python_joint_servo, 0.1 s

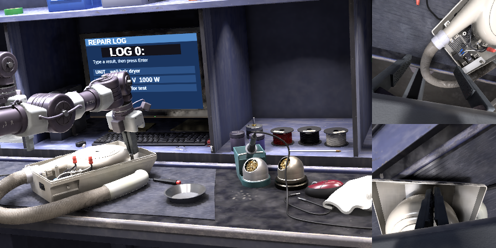R joints 77 11 1 21 -20 -89 25, 754 -320 978, 16 -5 -99, -27 -96 0, 5. L joints 133 -14 -134 83 -37 47 -167, 508 -79 1077, 0 0 -100, 0 -100 0, 104. Torso joints 740. Camera -830 -1183 1507, 89 38 -24, 37 -92 -10
right.servo_j([1.351, 0.193, 0.018, 0.361, -0.354, -1.547, 0.438])
right.gripper.move(0.005)
left.servo_j([2.323, -0.250, -2.340, 1.446, -0.647, 0.825, -2.908])
left.gripper.move(0.104)
torso.move(0.740)

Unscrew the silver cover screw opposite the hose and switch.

right.servo_j([1.361, 0.193, 0.015, 0.337, -0.338, -1.535, 0.424])
right.gripper.move(0.000)
